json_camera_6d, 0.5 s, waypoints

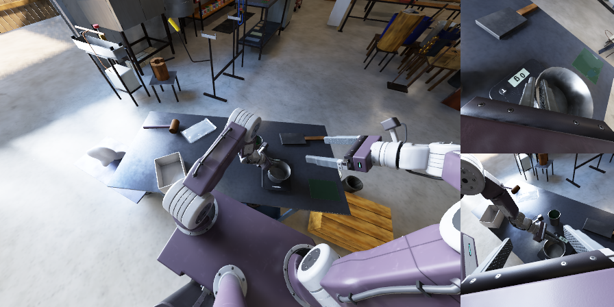R 307 -14 526, -52 -10 85, 74 -55 39, 110. L 264 56 906, 73 18 66, 39 69 -61, 12. Camera 1651, 0 -55 -84
{"right": {"position": [0.307, -0.014, 0.526], "rotation": [-0.424, -0.829, -0.364, 0.738, -0.549, 0.391], "gripper": 0.110}, "left": {"position": [0.264, 0.056, 0.906], "rotation": [0.566, -0.704, -0.429, 0.389, 0.686, -0.615], "gripper": 0.012}}

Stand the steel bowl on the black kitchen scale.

{"right": {"position": [0.306, -0.014, 0.526], "rotation": [-0.425, -0.829, -0.365, 0.738, -0.550, 0.390], "gripper": 0.110}, "left": {"position": [0.264, 0.062, 0.914], "rotation": [0.564, -0.706, -0.427, 0.390, 0.684, -0.617], "gripper": 0.000}}
